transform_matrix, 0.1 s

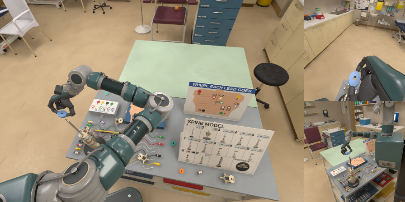R 413 -42 397, -41 28 -87, 55 84 1, 26, tips 17 19 107, 16 75 108, 6 45 63, -10 42 56, -21 42 51. Base. Camera -44 -329 969, 56 -15 -82, -33 -94 -5
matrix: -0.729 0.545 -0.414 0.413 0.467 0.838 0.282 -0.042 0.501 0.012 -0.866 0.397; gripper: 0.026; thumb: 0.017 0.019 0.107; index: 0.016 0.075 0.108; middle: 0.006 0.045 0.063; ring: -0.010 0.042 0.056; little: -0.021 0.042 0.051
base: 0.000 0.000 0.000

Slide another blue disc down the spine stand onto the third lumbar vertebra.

matrix: -0.735 0.534 -0.418 0.399 0.456 0.846 0.277 -0.047 0.501 0.013 -0.865 0.394; gripper: 0.011; thumb: 0.017 0.026 0.105; index: 0.017 0.068 0.105; middle: 0.006 0.044 0.063; ring: -0.010 0.043 0.056
